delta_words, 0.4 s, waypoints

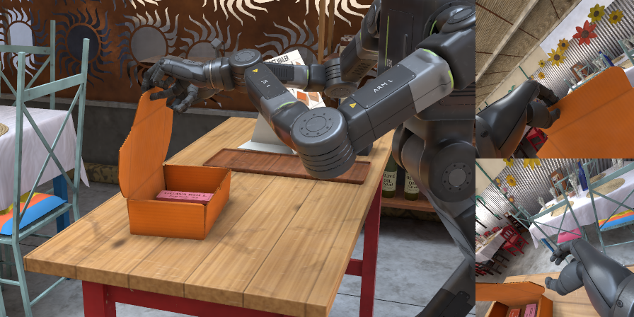R -173 373 1691, -36 43 -83, -90 8 44, 34, tips 15 22 124, 23 71 125, 6 71 125, -10 40 66, -21 39 60. L -184 281 1397, -70 70 14, 69 71 -13, 0, tips 15 -44 122, 25 -57 126, 7 -56 127, -10 -41 57, -22 -42 52. Base. Camera 574, 0 29 96, 100 0 0

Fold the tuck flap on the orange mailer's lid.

R right 0 tipaway 0 close 1t500500500i500500500m500500500r501500500l501500500 L right 11 down 48 near 2 tipaway 3 tipleft 17t501495498i498509497m499510495r499499499l500500500 B500500500
